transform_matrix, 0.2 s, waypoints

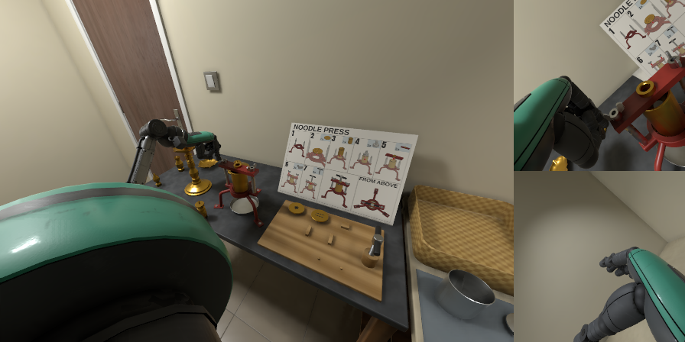R 385 -449 377, 71 70 12, 67 -71 21, 96, tips 15 -12 123, 21 106 124, 4 106 125, -13 107 122, -28 104 102. L 335 635 215, 33 2 -94, -94 -9 -33, 0, tips 21 -44 80, 17 -48 124, 6 -43 75, -10 -40 66, -22 -39 60. Base. Head 52 29. Camera 102 71 519, 49 69 -53, 78 -62 -8
right matrix: -0.228 0.668 0.708 0.385 0.071 -0.714 0.696 -0.449 0.971 0.209 0.115 0.377; gripper: 0.096; thumb: 0.015 -0.012 0.123; index: 0.021 0.106 0.124; middle: 0.004 0.106 0.125; ring: -0.013 0.107 0.122; little: -0.028 0.104 0.102
left matrix: 0.092 -0.939 0.331 0.335 -0.996 -0.089 0.023 0.635 0.008 -0.332 -0.943 0.215; gripper: 0.000; thumb: 0.021 -0.044 0.080; index: 0.017 -0.048 0.124; middle: 0.006 -0.043 0.075; ring: -0.010 -0.040 0.066; little: -0.022 -0.039 0.060
base: 0.000 0.000 0.000
head: 0.901 0.502

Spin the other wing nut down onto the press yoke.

right matrix: -0.227 0.668 0.709 0.385 0.071 -0.714 0.696 -0.449 0.971 0.209 0.115 0.376
left matrix: 0.085 -0.942 0.325 0.359 -0.996 -0.082 0.023 0.631 0.005 -0.326 -0.945 0.215; index: 0.017 -0.046 0.124; ring: -0.010 -0.041 0.066; little: -0.023 -0.039 0.060
head: 0.889 0.505
